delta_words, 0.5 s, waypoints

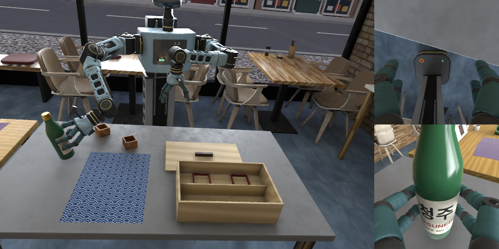R -447 601 840, -74 45 -50, -54 4 84, 53, tips 19 -33 130, 19 36 131, -19 35 131, -19 -34 131. L -17 542 1188, 0 100 0, -95 0 -33, 112, tips 19 66 131, 19 -66 131, -19 -66 131, -19 66 131. Base. Camera 704, 4 50 86, 100 -8 0

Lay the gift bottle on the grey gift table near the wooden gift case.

R right 101 up 10 away 85 tipaway 15 cw 3 tipright 32 close 14t500528491i500456482m500457482r500543482 L right 0 tipaway 0
